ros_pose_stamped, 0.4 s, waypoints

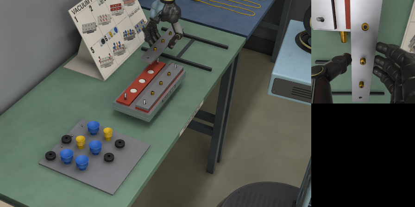R 627 -135 124, 3 0 -100, 99 -10 3, 45, tips 0 -36 176, 30 33 178, 0 33 178, -30 33 178. Base. Camera 105 1472 1144, 25 -75 -62, -93 -35 5
pose: {position: {x: 0.6268, y: -0.1354, z: 0.1241}, orientation: {x: 0.741, y: 0.672, z: 0.010, w: 0.012}}
gripper: {position: 0.0449}
thumb: {thumb_x: 0.0000, thumb_y: -0.0355, thumb_z: 0.1758}
index: {index_x: 0.0303, index_y: 0.0328, index_z: 0.1778}
middle: {middle_x: 0.0000, middle_y: 0.0327, middle_z: 0.1780}
ring: {ring_x: -0.0303, ring_y: 0.0327, ring_z: 0.1778}
base: {forward: 0.0000, left: 0.0000, turn_left: 0.000}

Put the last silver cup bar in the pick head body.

pose: {position: {x: 0.6294, y: 0.0303, z: 0.1254}, orientation: {x: 0.741, y: 0.672, z: 0.011, w: 0.010}}
gripper: {position: 0.0299}
thumb: {thumb_x: 0.0000, thumb_y: -0.0214, thumb_z: 0.1722}
index: {index_x: 0.0303, index_y: 0.0251, index_z: 0.1760}
middle: {middle_x: 0.0000, middle_y: 0.0249, middle_z: 0.1761}
ring: {ring_x: -0.0303, ring_y: 0.0251, ring_z: 0.1760}
